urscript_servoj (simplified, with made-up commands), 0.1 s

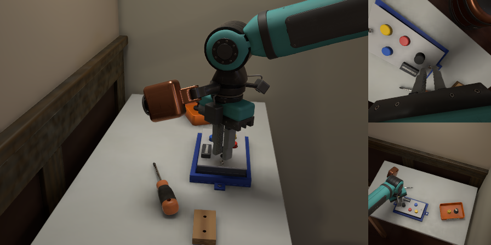R joints -3 6 105 0 69 -60, 697 36 70, 0 0 -100, -90 44 0, 17. Camera 497 747 470, 34 -84 -42, -92 -39 3
servoj([-0.0567, 0.0997, 1.8313, 0.0012, 1.2041, -1.0559])
rq_move(215)

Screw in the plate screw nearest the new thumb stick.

servoj([-0.0587, 0.1015, 1.8335, -0.0016, 1.2038, -1.4324])
